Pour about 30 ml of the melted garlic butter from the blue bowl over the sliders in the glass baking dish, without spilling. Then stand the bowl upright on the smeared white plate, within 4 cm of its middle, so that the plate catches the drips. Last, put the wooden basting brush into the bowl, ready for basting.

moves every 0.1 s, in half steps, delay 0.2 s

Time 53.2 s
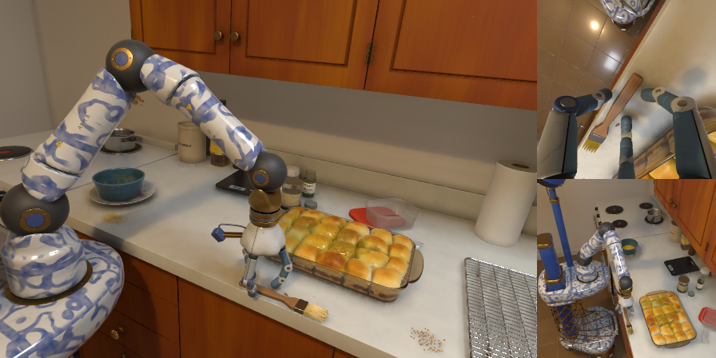C521 R502617394500600500546500589047t500468646i527516646m473515646e436512417

R500512500
R500498500i500500501
Rm500501501
hold
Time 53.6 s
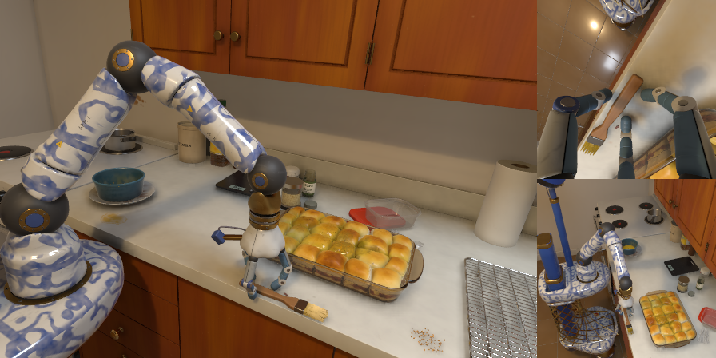C521 R502617395500600500546500589047t500468646i527516647m473515646e436512417

hold
hold
hold
Rt500505500i495497500m505497500
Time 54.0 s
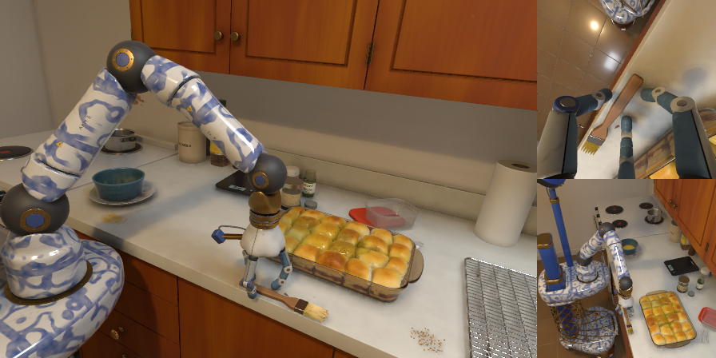C521 R502617395500600500546500589047t500468646i527516647m473516647e436512417

hold
Rt500505500m505497500
Rt500505500i495497500m505497500
Rt500505500i495497500m505497500
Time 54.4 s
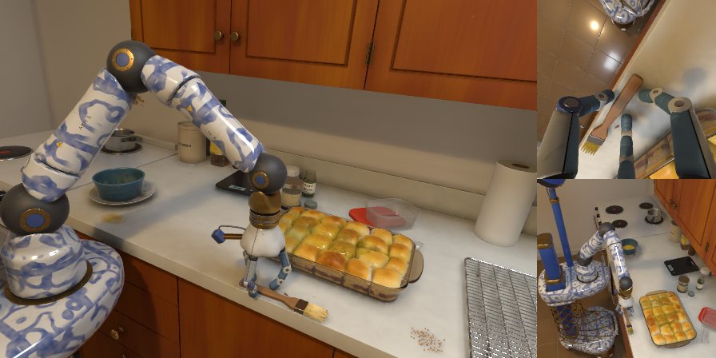C521 R502617395500600500546500589037t500473646i523514647m477513647e436512417

Rt500505500i495497500m505497500
Rt500505500i495497500m505497500
Rt500505500i495497500m505497500
Rt500502500i495497500m505497500
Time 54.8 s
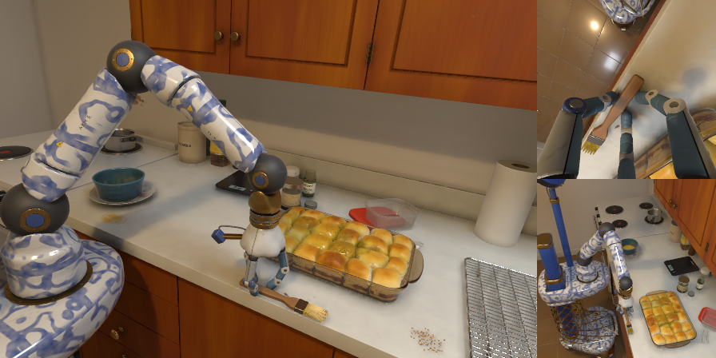C521 R502617395500600500546500589025t500479647i518511647m483510647e436512417

Rt500499500i495496500m501499500
R500502500i494496499
Ri494496499m499500499
Ri494496499
